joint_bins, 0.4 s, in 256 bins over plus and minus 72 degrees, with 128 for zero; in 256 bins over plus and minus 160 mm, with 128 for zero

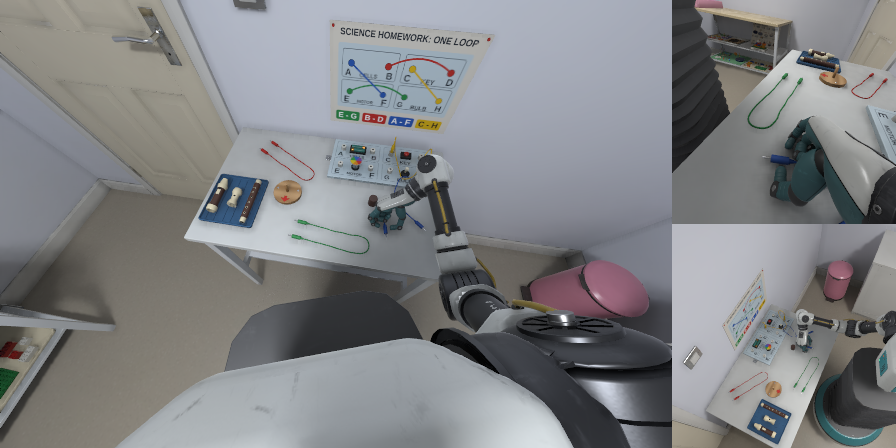R joints 21 22 90 69 -110 -46, 393 -225 3, -45 15 -88, 33 95 0, 16, tips 17 25 107, 17 69 108, 6 43 74, -10 40 66, -22 39 59. Torso joints 278. Base. Head -9 57. Camera 103 -15 637, 46 -9 -88, -16 -99 1

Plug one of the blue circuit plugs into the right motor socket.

128 127 127 127 128 127 43 128 128 128 128 128 128 128 128 128 128 128 128 128 128 128 128 128 128 128 128 128
